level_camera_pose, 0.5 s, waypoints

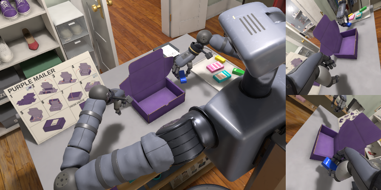R 134 877 946, 1 100 1, -97 1 -24, 25, tips 16 29 124, 21 71 125, 4 67 126, -13 65 122, -28 67 109. L -165 815 693, 0 100 0, -25 0 -97, 29, tips 15 -25 125, 21 -69 125, 4 -68 125, -12 -69 122, -28 -71 110. Base. Camera 988, -6 73 68, 100 8 0
R533719487501600501403501476025t500500500i500500500m500500500r500500500l500500500 L459704423500600500475500403029t500500500i500500500m500500500r500500500l500500500 B500500500

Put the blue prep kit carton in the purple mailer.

R517719474501600500424501435010t497514496i501496499m501491496r500499500
